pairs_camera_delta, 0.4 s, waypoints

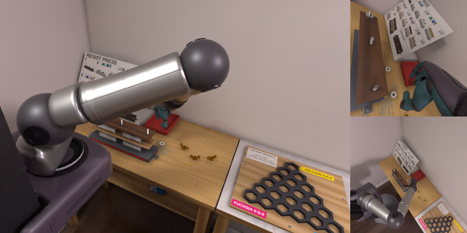R -64 30 985, -8 82 56, -41 -55 73, 23, tips 16 20 107, 17 73 107, 6 44 74, -10 40 66, -22 39 60. Base. Camera 700, 8 -83 -56

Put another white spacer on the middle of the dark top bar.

position x=+6 y=+102 z=+69 rotation rx=+0.0 ry=-1.0 rz=-0.8 grip=-1 thumb thumb_x=+0 thumb_y=+0 thumb_z=-1 index index_x=+0 index_y=+0 index_z=+0 middle middle_x=+0 middle_y=+0 middle_z=+0 ring ring_x=+0 ring_y=+0 ring_z=+0 little little_x=+0 little_y=+0 little_z=+0 | base forward=+0 left=+0 turn_left=+0.0
